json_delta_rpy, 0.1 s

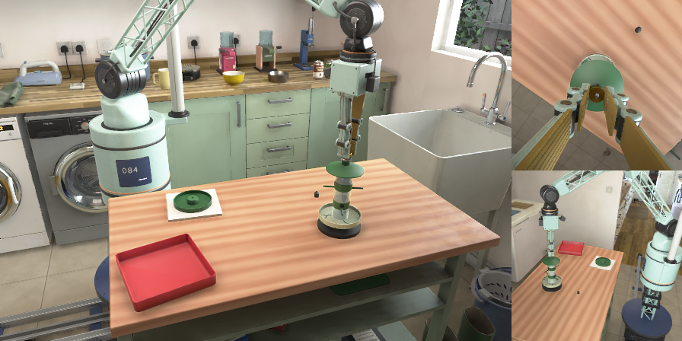R 730 573 263, 0 0 -100, -51 86 0, 25. Camera 1646 1 703, -85 28 -44, 31 95 0

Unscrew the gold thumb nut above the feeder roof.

{"arm": {"grip": 0.21}}
